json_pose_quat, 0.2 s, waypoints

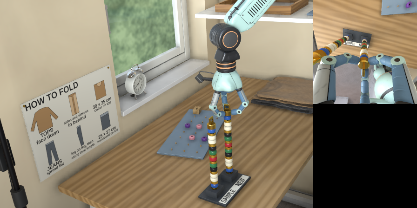R 293 327 250, 0 0 -100, -34 -94 0, 21, tips 0 -21 132, 14 9 133, -15 9 132. Base. Camera -259 1373 817, 57 -72 -40, -80 -59 -10
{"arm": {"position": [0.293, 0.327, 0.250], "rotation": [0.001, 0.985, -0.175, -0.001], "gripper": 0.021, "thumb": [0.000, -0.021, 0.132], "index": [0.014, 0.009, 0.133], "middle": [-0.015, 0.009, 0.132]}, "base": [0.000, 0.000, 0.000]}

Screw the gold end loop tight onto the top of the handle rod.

{"arm": {"rotation": [0.001, 0.991, -0.136, -0.001], "gripper": 0.025, "thumb": [0.000, -0.024, 0.132], "index": [0.017, 0.009, 0.133], "middle": [-0.018, 0.011, 0.132]}}
